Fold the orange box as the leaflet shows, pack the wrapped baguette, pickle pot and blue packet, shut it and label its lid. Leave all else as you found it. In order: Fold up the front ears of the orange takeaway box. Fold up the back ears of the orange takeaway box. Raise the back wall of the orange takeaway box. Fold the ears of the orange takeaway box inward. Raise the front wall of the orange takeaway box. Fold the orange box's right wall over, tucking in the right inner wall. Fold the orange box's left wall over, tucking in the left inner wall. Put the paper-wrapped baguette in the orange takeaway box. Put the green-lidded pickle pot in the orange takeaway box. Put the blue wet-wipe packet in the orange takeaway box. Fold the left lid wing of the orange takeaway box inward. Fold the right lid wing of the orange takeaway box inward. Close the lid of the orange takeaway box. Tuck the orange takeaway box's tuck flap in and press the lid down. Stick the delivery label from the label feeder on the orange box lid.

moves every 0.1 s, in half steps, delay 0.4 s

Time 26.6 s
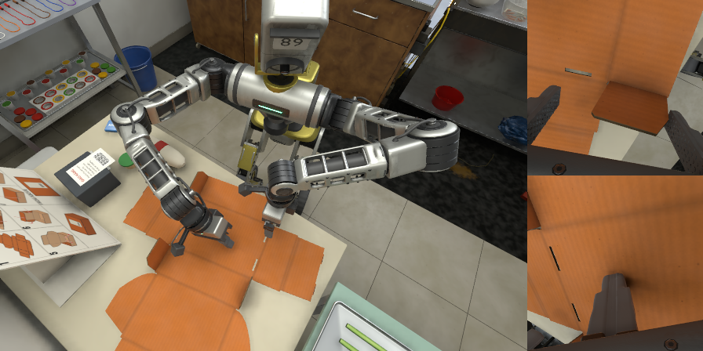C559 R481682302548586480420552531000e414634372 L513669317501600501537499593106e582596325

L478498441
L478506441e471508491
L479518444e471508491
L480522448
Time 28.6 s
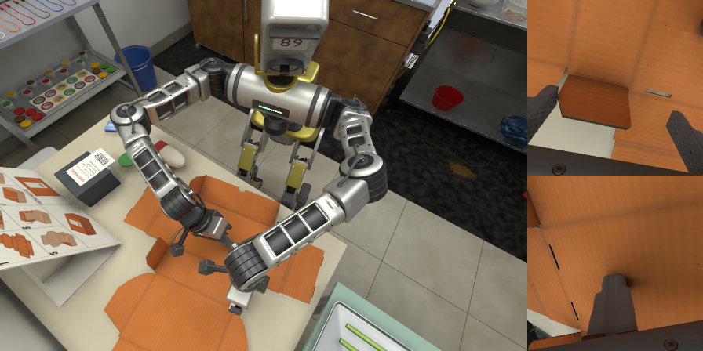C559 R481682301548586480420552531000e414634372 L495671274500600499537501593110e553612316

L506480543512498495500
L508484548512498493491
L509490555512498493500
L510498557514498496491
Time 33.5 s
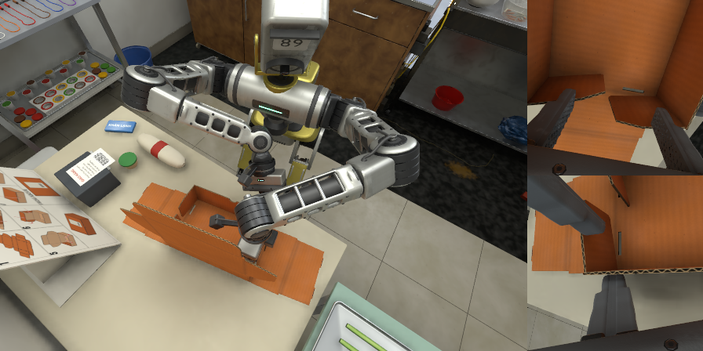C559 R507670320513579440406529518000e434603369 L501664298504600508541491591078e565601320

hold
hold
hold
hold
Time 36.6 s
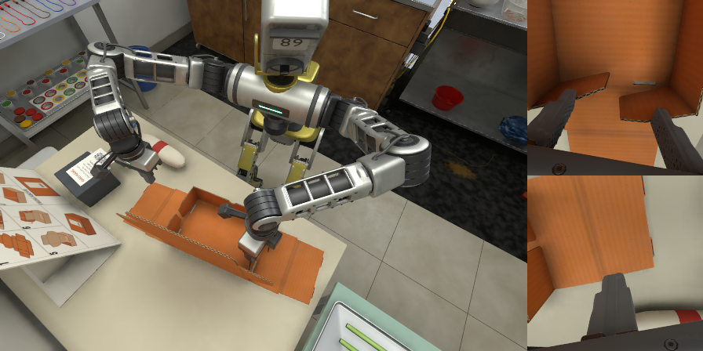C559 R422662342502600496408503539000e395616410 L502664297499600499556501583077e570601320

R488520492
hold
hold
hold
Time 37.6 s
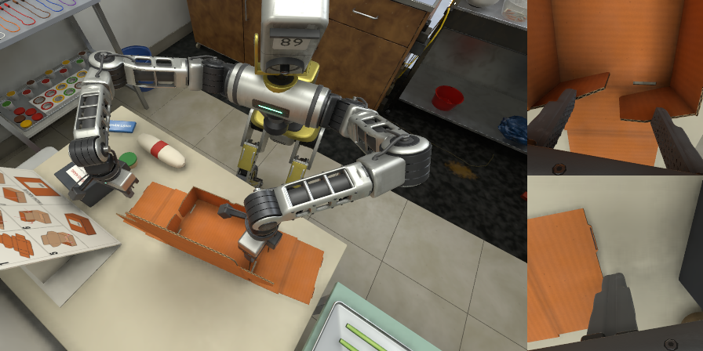C559 R405675338500600500408500539000e394622409 L502664297499600499556501583077e570601320

hold
R501524496
R501544496
R501544496
R503528497
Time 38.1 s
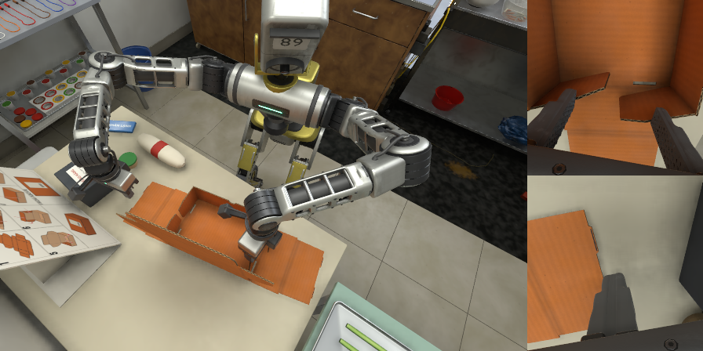C559 R405675338500600500408500539000e394622409 L502664297499600499556501583077e570601320

R508514494
R512506493
R512500493
R508492494
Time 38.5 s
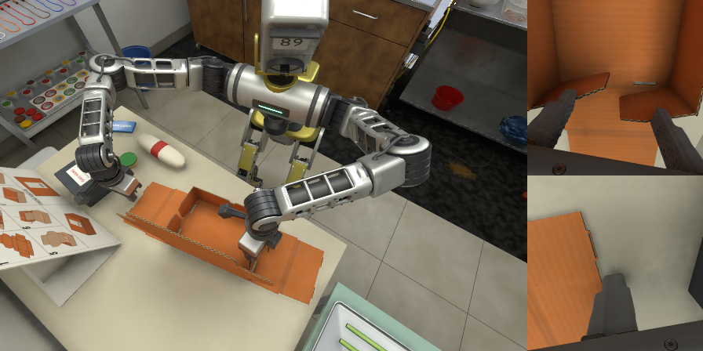C559 R405682337500600500408500539000e393624408 L502664297499600499556501583077e570601320

R508482494498500493500
R511474493495500488500
R517466491492498479500
R524462489488498471500
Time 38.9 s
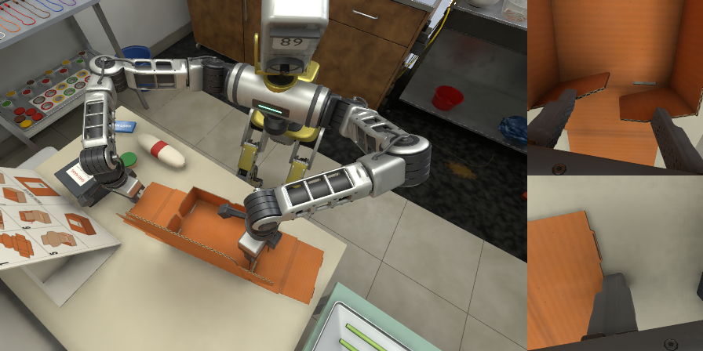C559 R406683337499600500408499539000e394624407 L502664297499600499556501583077e570601320

R532464485486500464500e496500520
R539470482484500462500
R546480478483498459500
R549488477485498460510
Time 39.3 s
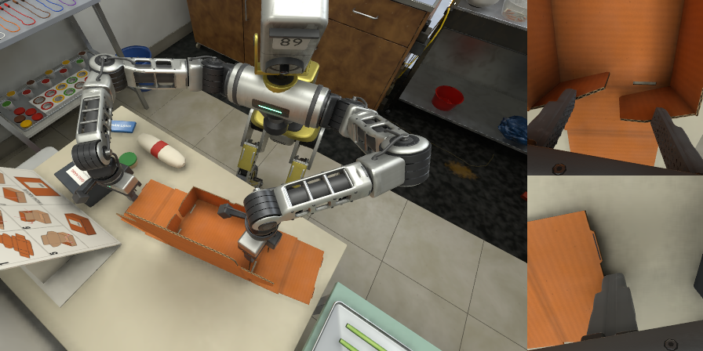C559 R407678337506600497408507539000e393624409 L502664297500600499556501583077e570601320

R544482480484500462508
R541472481484500462535
R549476477484498462500
R558488474486498464540
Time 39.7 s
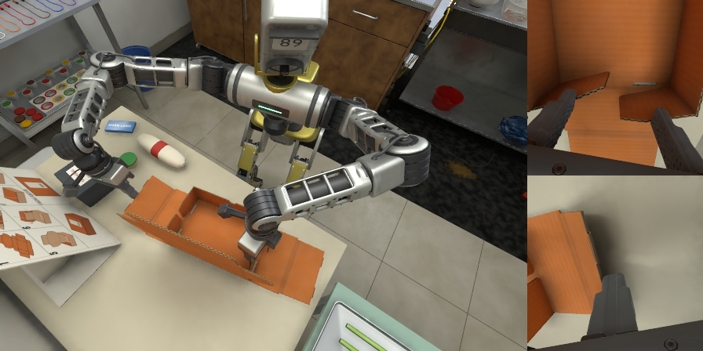C559 R413671334531594487413534536000e392625413 L502664297499600499556501583077e570601320

R565502472491500474528
R569510471494500486500e503502482
R572508469498500493494
R567502470500500500484
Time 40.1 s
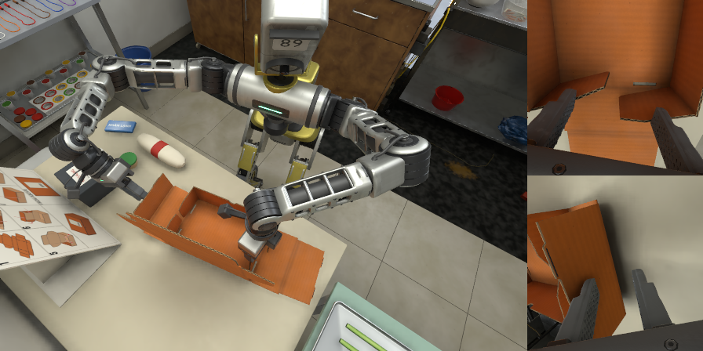C559 R422666330555580477426560531040e391629414 L502664297499600499556501583077e570601320

R558502474505500510500
R546502478507498517500
R527504487
R508504494503500505500
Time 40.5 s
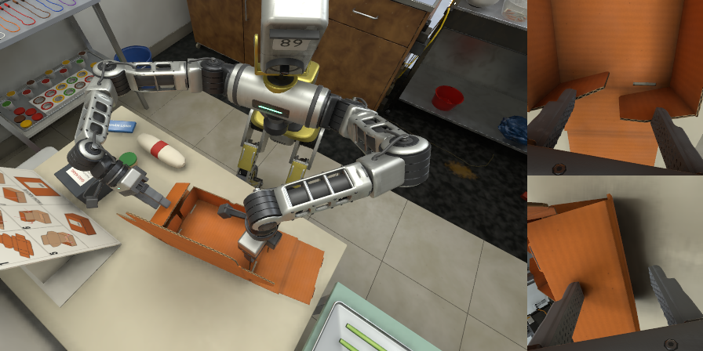C559 R436666324565571472435571527061e392630411 L502664297499600499556501583077e570601320

hold
hold
R514502489504500516497
R526502483505500531500
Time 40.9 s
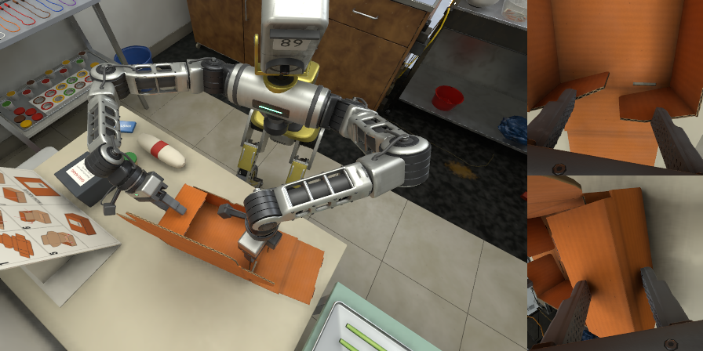C559 R446666320560576475429565529052e394627403 L502664297499600499556501583077e570601320

R522504482501502538500
R506510487497502539497
R498516491495502538500e520460483
R498520491495504538496e522460484
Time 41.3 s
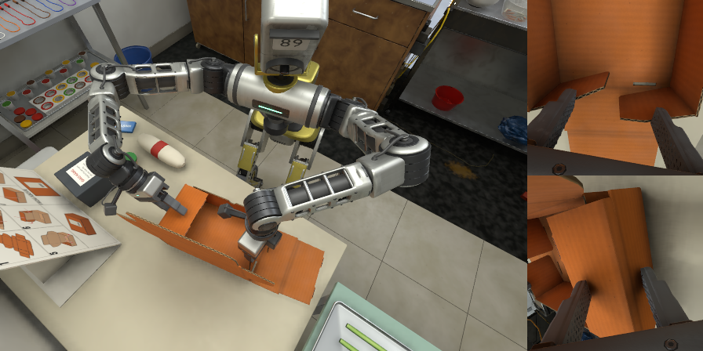C559 R447666320556579476427561530050e395626402 L502664297500600499556501583077e570601320

R498524491495506538500
R498528491495506536495
R496532493495508536500
R498536491494508534496
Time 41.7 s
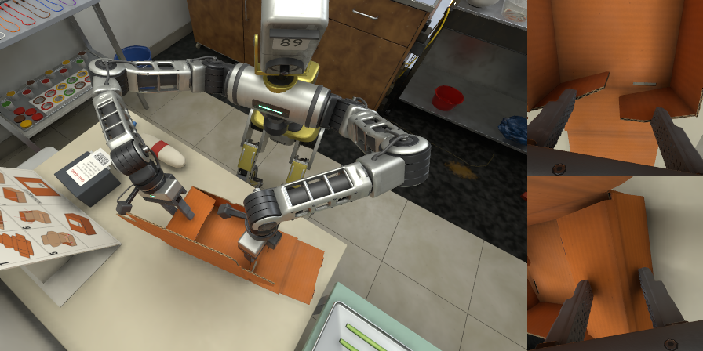C559 R450667318532591474413539531047e400617396 L502664297499600499556501583077e570601320

R496536493493508529500
R498536493491506522497
R499532496494504513500
R498528499 L502530499
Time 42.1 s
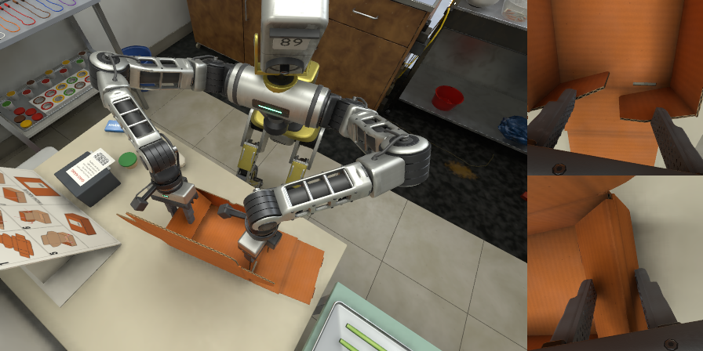C559 R449671317504595470407514535040e405610391 L502664297499600499556501583077e570601320

R489518503 L501520498
R482510505 L501512498
R482502503 L501510498
hold
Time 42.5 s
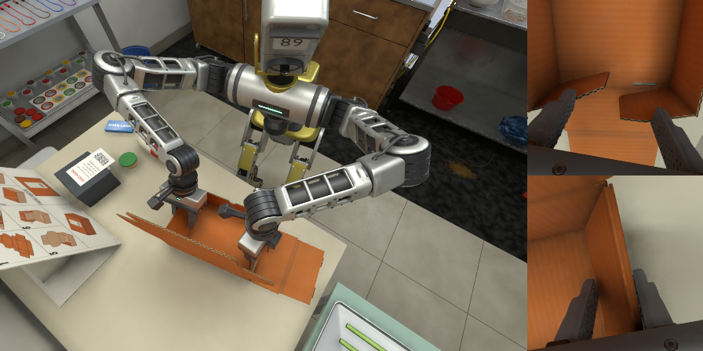C559 R448677316485592465408500539036e410607387 L502664297499600499556501583077e570601320

hold
R498500501500500500473
hold
hold
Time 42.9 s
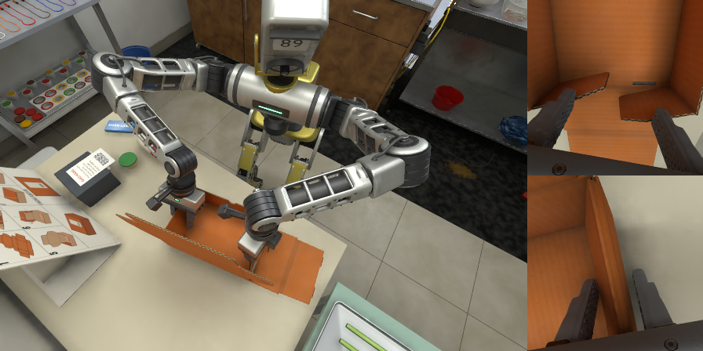C559 R446679317486593465408500539036e408609388 L502664297500600500556500583078e570601320

hold
R502502499
R503514497500498500496
R503526497e505504491
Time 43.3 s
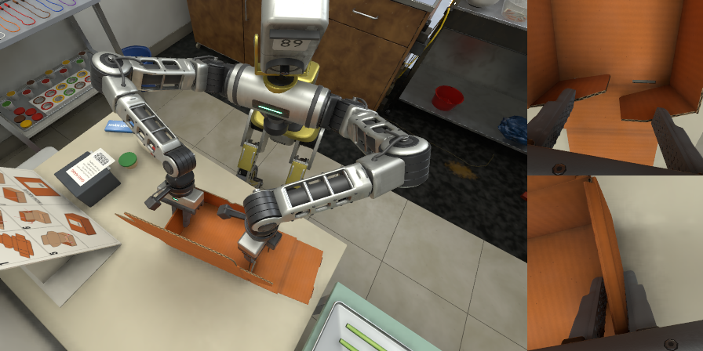C559 R445679317485593465408500539013e408609389 L502664297500600500556500583078e570601320

R502536499502500499504
R504542499
R504542499
hold
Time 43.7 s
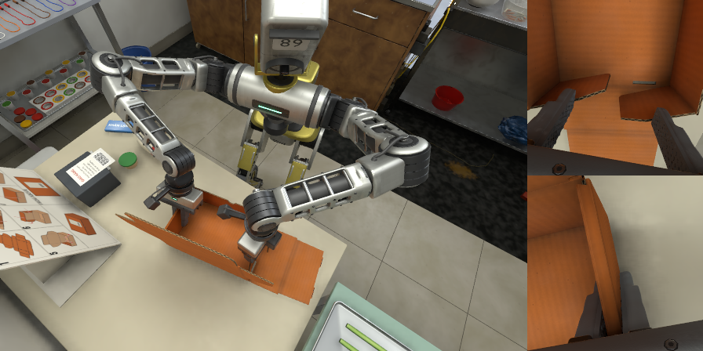C559 R445679317485592465408500539011e407609389 L502664297500600500556500583078e570601320

hold
hold
R503528497 L499502498
R503520497 L501492498500498500486
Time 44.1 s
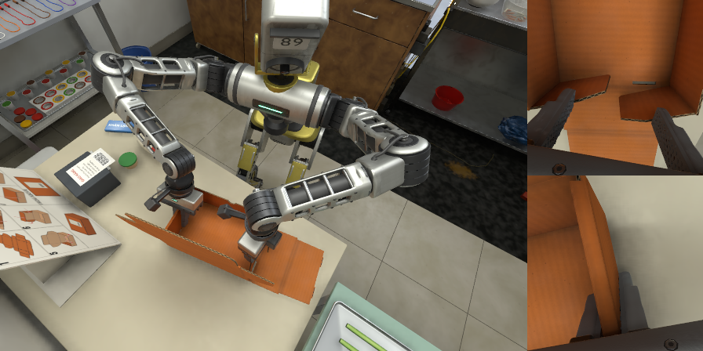C559 R445680317485593467408500539010e408609388 L502664297500600500556500583078e569601320

R503514497 L506478495500484500500e503482511
R503508497 L512468495500474500474
R503500497 L522470496500490500500
R501496496 L533478493501518498485
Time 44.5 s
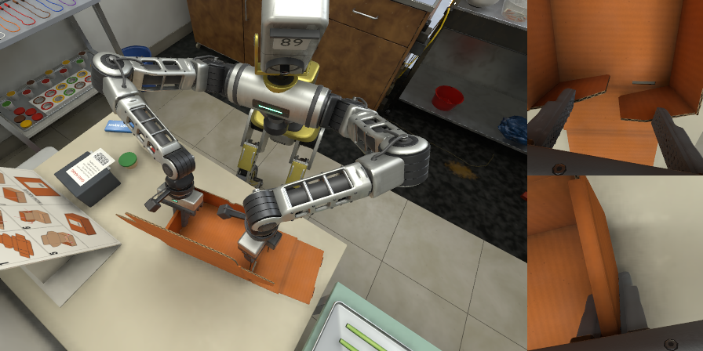C559 R445681317486593467408500539010e408609388 L502664297500600500556500583078e569601320

R493494502 L542484494501542498500
R487498509498500501500 L548490494500558500487
R489508507 L551498490502566501500
R497518503 L553506485502566499493
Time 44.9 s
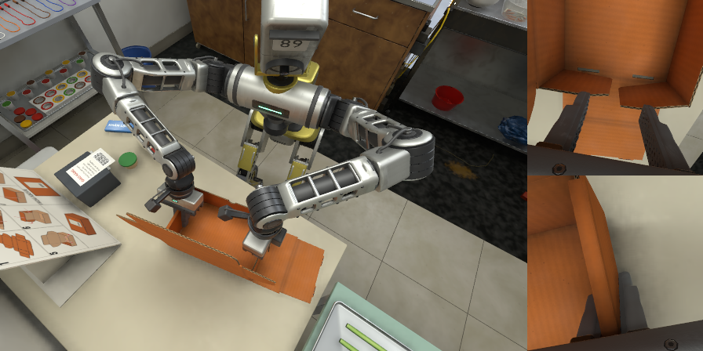C559 R445681317486593467408500538010e408609388 L504659296500600500547500588051e572598322

L552516480501564498500e544522499
L553526476500564500494e544524501
L556536473500564500500e544532499
L557546469501562498500e542536498
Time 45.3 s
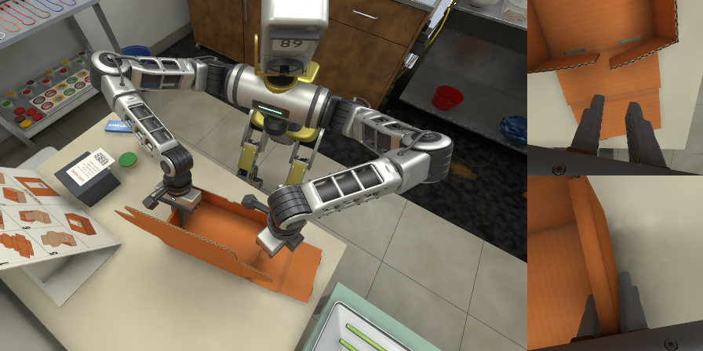C559 R444680318486593466408500538009e407609390 L514656295500600500577500564023e581601322

L557550465501562498500e538536499
L557550465500562500490
L557550465500562500500
R499514502 L553546468500558500500
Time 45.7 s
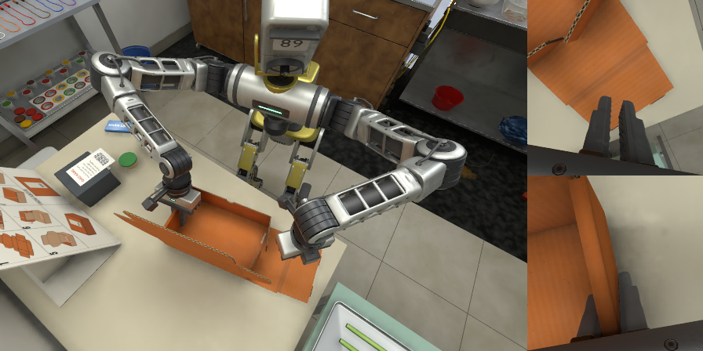C559 R443681318487593467408500538009e407609390 L526661290500600500597500522010e590607322

L534530479501538498500
hold
L498500499498502499500
hold
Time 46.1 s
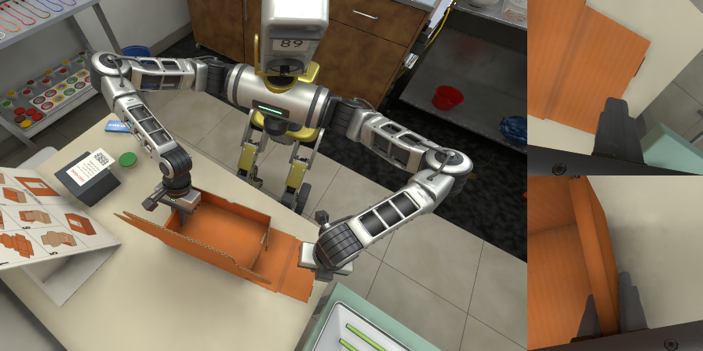C559 R443681318487593467408500539009e407609390 L538672283500600501597500477000e599615322

L500500500
L494500505
L465496525
L433492549e467480490
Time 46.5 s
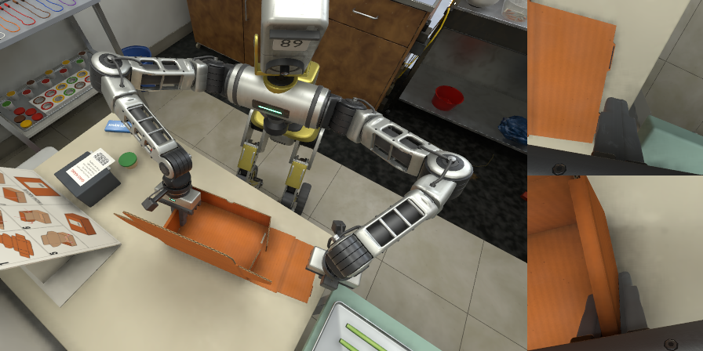C559 R443681318487593467408500539009e407609390 L543676280500600500592500461000e601618322

L418490559e455474489
L417490561e452476488
L417490561e447478488
L418490559502498501500e441478488
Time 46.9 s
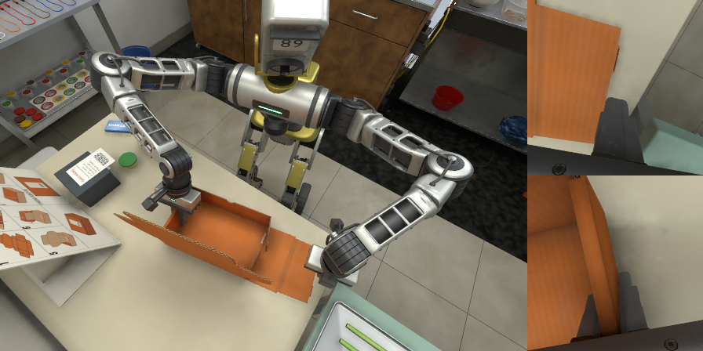C559 R443681318486593467408500539009e407609390 L540675282500600500592500461000e600617321

L420492543
L424496525
L428500518
L434500520
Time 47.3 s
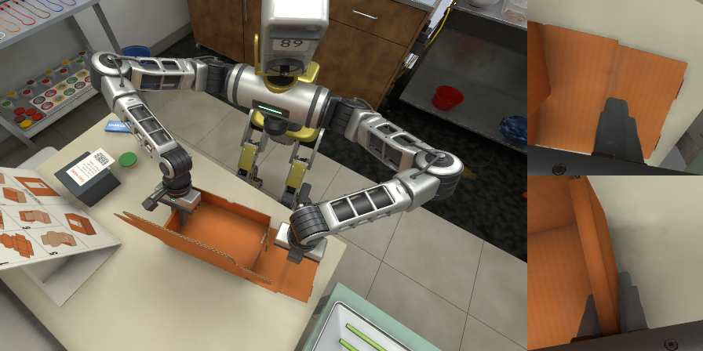C559 R443681318486593467408500539009e407609390 L522673295501600500592499462000e590612319

L443500531
L452500542e459486504
L469502541
L481500534
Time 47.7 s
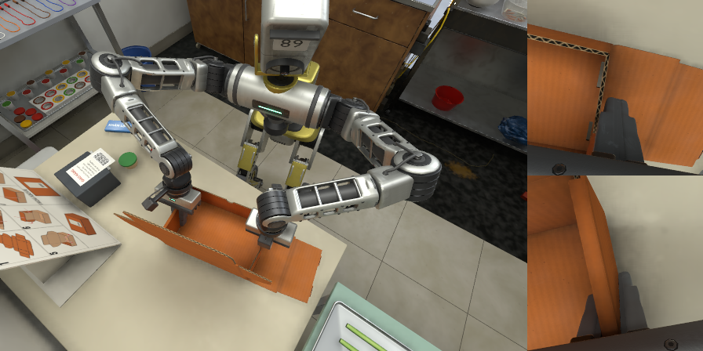C559 R443681318486593467408500539009e407609390 L506672302501600501593500462000e576609317

L491500529
L494500525
L497502522
L498502514
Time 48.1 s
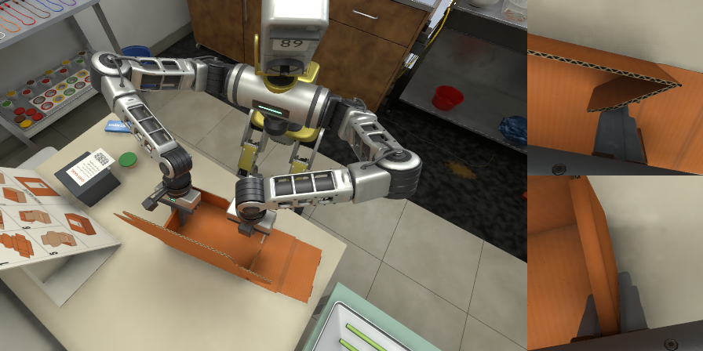C559 R443681318486593467408500539009e407609390 L496672310501600500593500462000e567607317

L502500486
L509500457
L524502442
L538502444
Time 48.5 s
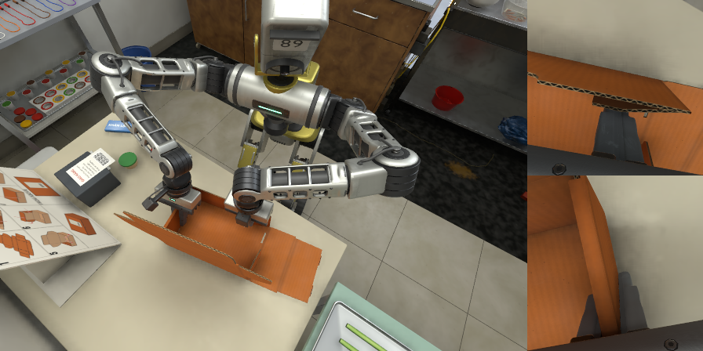C559 R443681318486593467408500538009e407609390 L495672315500600500593500462000e566606317

L551500455
L563500465e555502504
R498514501 L574504470
L579508465
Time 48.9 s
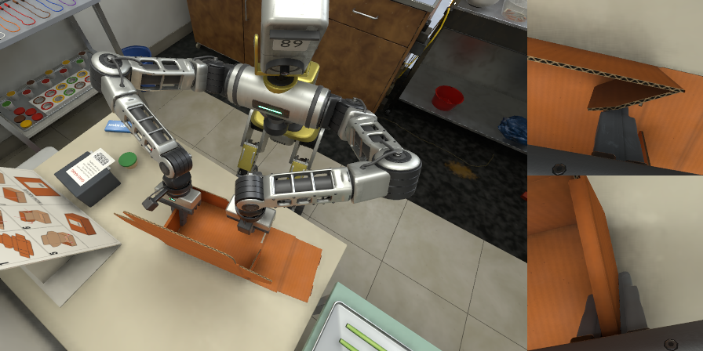C559 R444681318487593467408500538009e407609390 L497672309500600501593500462000e568608316

L584510456
L585510448
L584510444e556516515
L584510442
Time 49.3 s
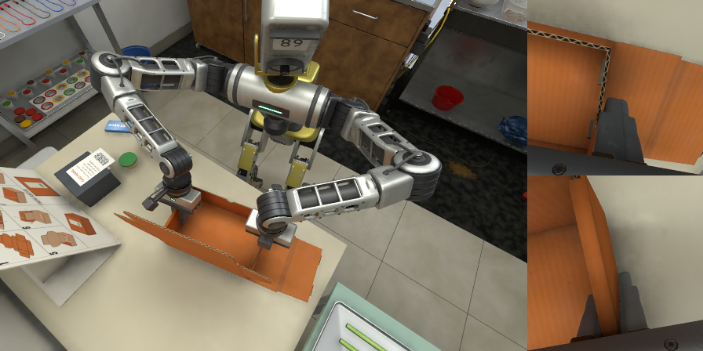C559 R444681318487593467408500538009e407609390 L510672300500600501593500462000e579609317

L584508444
L579510446
L550506467
hold
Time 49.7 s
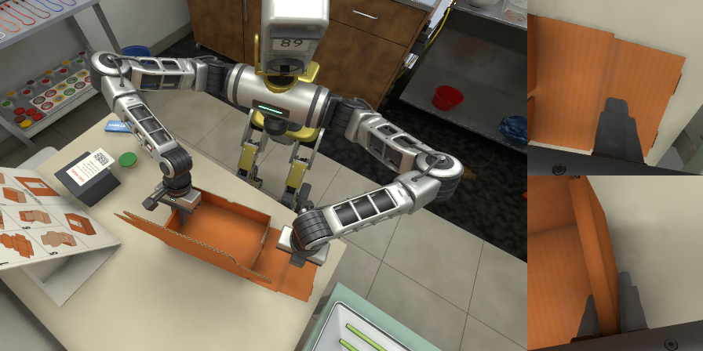C559 R444681318487593467408500538009e407609390 L528674290500600501593500462000e593614319

hold
hold
hold
hold
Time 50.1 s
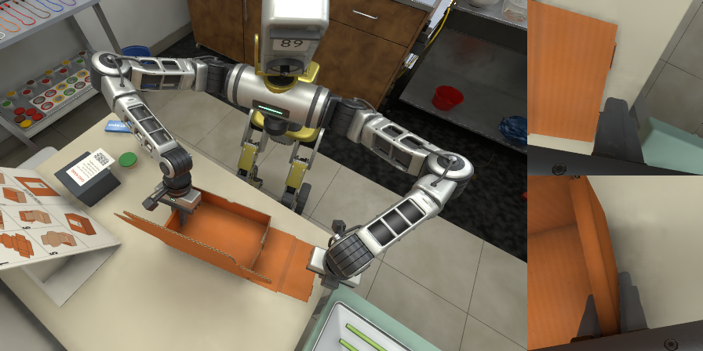C559 R444681318486593467408500538009e407609390 L543676280500600501593501462000e601618322

hold
L498500501
hold
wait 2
L499524502
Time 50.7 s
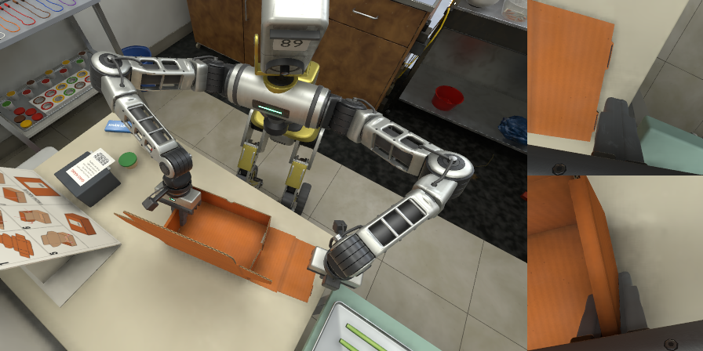C559 R444681318486593467408500538009e407609390 L543675280500600501593500462000e601618322

L499544504
L499542504
L498526501
L491514503
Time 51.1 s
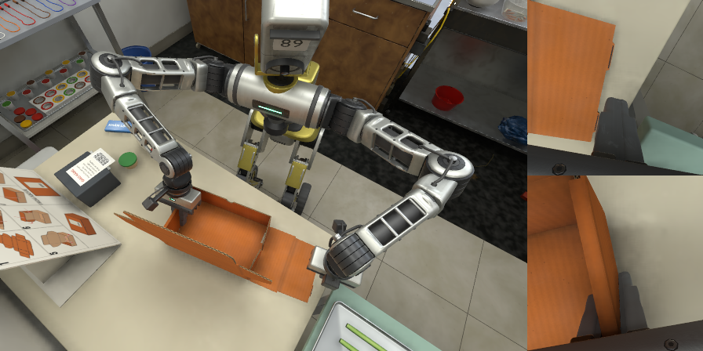C559 R444681318486593467408500538009e407609390 L543676280500600500593500462000e601618322

L486504504e490492497
L486496504
L493488502
L491478502503500505500
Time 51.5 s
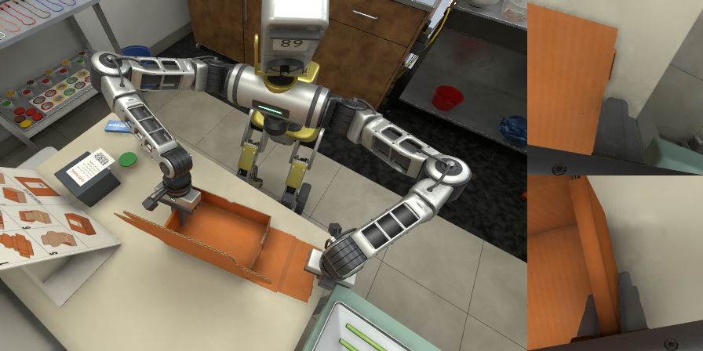C559 R444681318486593467408500538009e407609390 L543683281500600501593500462000e602620321

L489470503503500511500
L484466506506500521500
L478462510512502529500
L469464512515502534500
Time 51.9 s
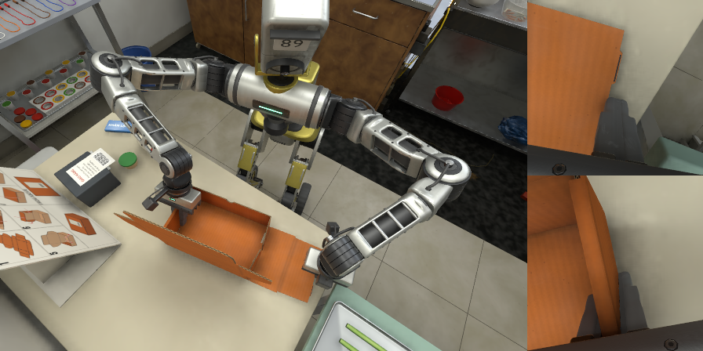C559 R443681318486593467408500539009e407609390 L542682281501600500593500463000e600619321

L464470514516500538500
L457480516517500541500
L452486519518502539510
L455480518516500538508
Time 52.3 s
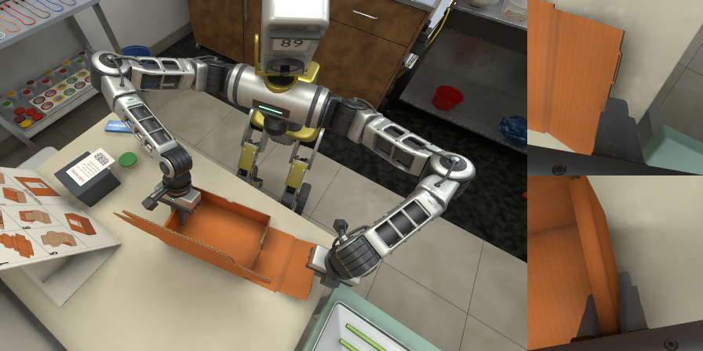C559 R443681318486593467408500539009e407609390 L539674282486599506592516463000e603619323

L457472516516500538539
L452476519516500538500e508512502
L441488524515500534540
L434500526511500526540
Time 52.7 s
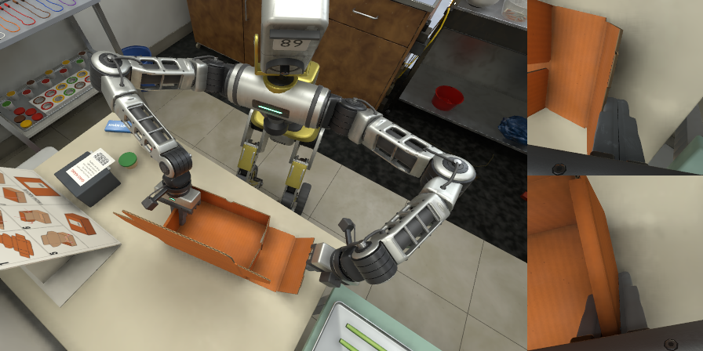C559 R443681319486593467408500539009e406609390 L531669285460590517583544466010e607623324

L429510529507500517520
L429508529
L434500526500500500490
L443500523495500490500e458474481
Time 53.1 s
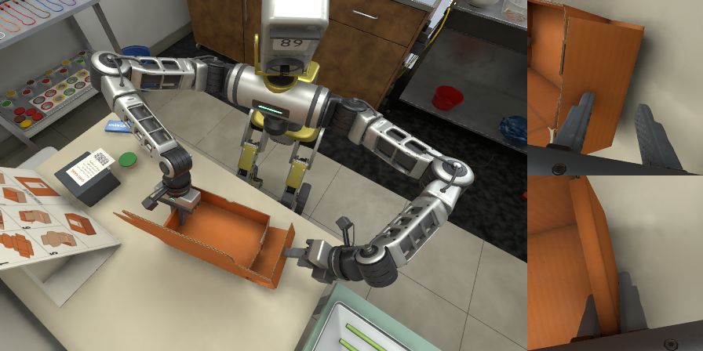C559 R443681319486593467408500539009e406609390 L520665290438575525569567473051e608626324

L455502518493500483500
L474502509
L491502502499500496500
hold
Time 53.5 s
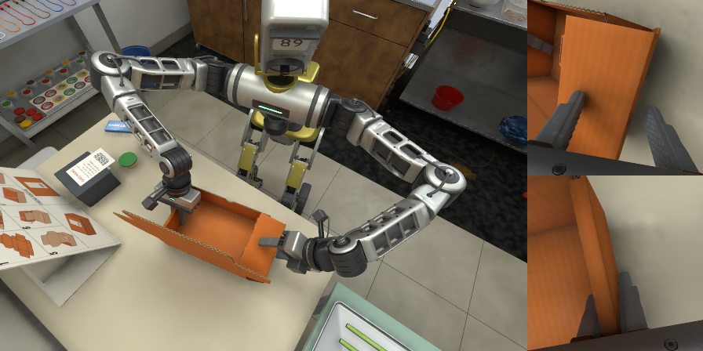C559 R443681319486593467408500539009e406609390 L506666296435572526566570474052e603627320

hold
hold
hold
L482500503489500486497
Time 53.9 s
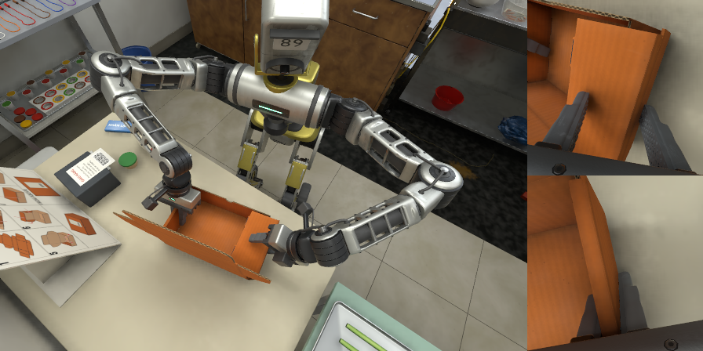C559 R443681319486593467408500539009e406609390 L502666298440577524571564472052e598623318

L467500507481500473500
L469504505473500471500
L486512498470498474497
L495516494470498476497e471460506
L495520494471496479496e468456509
L497524495471494479500e466460509
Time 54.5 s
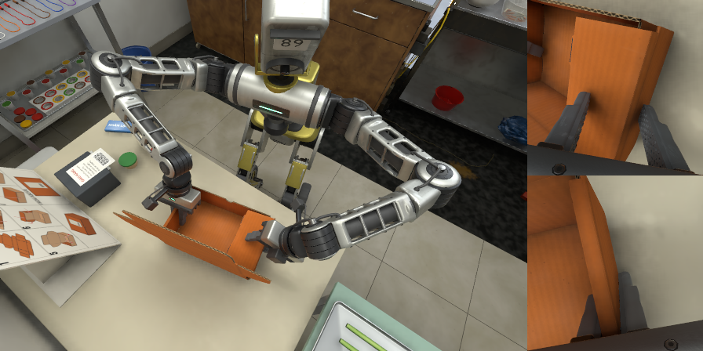C559 R443681319486593467408500539009e407609390 L498666299448583519577555468050e592619317

L495528494471494479495
L498532493471494477500
L496534493471492479496
L498536493474492484500
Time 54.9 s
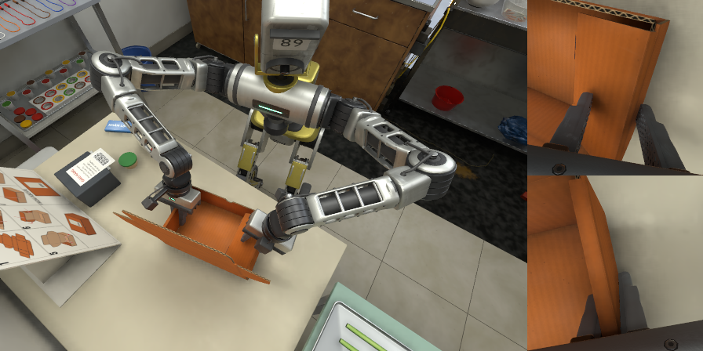C559 R443681319486593467408500539009e407609390 L497668298464593499586532460044e585609318

L499536498478494491497
L501532498489498497500
L501526498496500499500
L510518495
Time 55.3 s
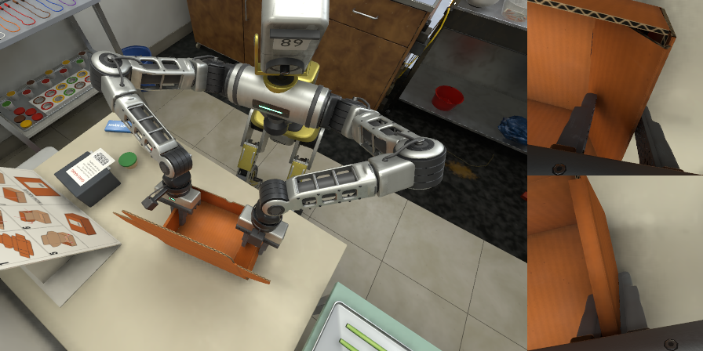C559 R443681319486593467408500539009e407609390 L497672297481595476591508460038e576602320

L519508493
L517502493
hold
hold
